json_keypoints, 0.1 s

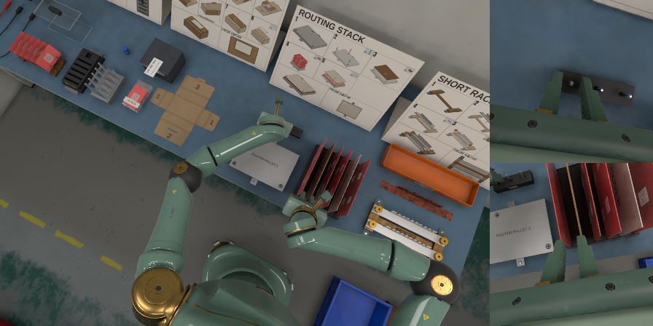R 457 26 171, 54 2 -84, 4 -100 1, 17. L 678 224 39, 47 3 -88, 6 -100 -1, 25. Base. Camera 290 151 1101, 18 9 -98, 48 -87 0
{"right": {"points": [391.7, 23.8, 271.5, 456.0, 44.3, 170.6, 457.5, 7.2, 170.8]}, "left": {"points": [621.2, 220.2, 144.9, 678.9, 202.0, 38.8, 676.3, 246.6, 39.2]}, "base": [0.0, 0.0, 0.000]}

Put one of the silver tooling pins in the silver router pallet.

{"right": {"points": [391.7, 23.7, 271.5, 456.0, 44.3, 170.5, 457.4, 7.2, 170.7]}, "left": {"points": [623.7, 220.3, 142.0, 681.6, 202.2, 36.1, 679.1, 246.8, 36.5]}, "base": [0.0, -0.1, 0.000]}
